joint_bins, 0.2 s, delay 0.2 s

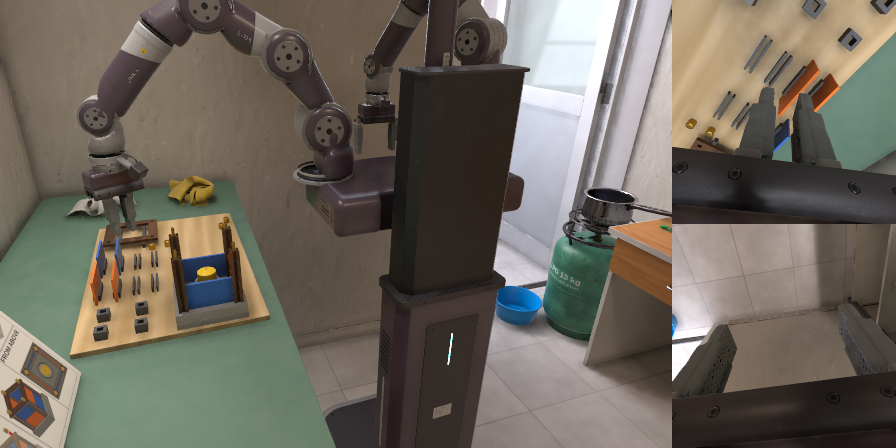R joints -24 6 23 115 0 37 24, 344 -62 213, 0 0 -100, 0 100 0, 94. L joints 85 28 19 92 0 42 -59, 94 605 170, 0 -1 -100, -45 90 -1, 20. Torso joints 769. Base. Camera -858 496 563, 86 -31 -41, -34 -94 1

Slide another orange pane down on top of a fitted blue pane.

128 128 128 128 128 128 128 255 127 145 128 115 129 125 99 54 128 128 128 128
